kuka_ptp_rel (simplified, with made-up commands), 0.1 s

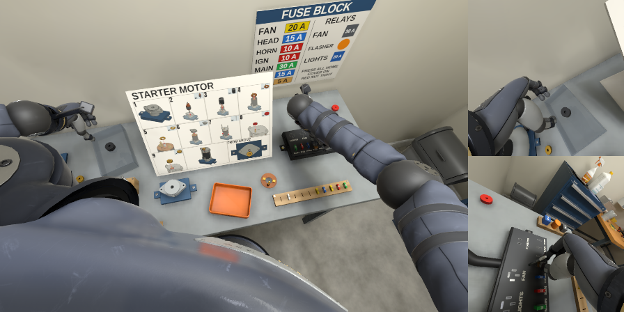R joints 57 2 -84 52 31 -100 131, 580 -101 49, 1 -4 -100, 23 -97 4, 0, tips 15 40 123, 18 51 125, 7 44 66, -10 42 59, -21 41 54. L joints 71 115 -112 120 25 -37 87, 278 573 160, 0 0 -100, -75 -66 0, 44, tips 15 -17 124, 23 -77 125, 6 -76 125, -10 -40 66, -21 -39 60. Torso joints 857. Base. Head 23 63. Camera 108 25 708, 42 18 -89, 39 -92 0

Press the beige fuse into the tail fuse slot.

R: PTP_REL {A1 -0.04, A2 1.70, A3 -0.65, A4 2.86, A5 -0.67, A6 1.16, A7 -1.60}
R: GRIP(0.2)
L: PTP_REL {A1 0.01, A2 0.05, A3 0.00, A4 0.08, A5 -0.05, A6 -0.04, A7 0.02}
L: GRIP(44.3)
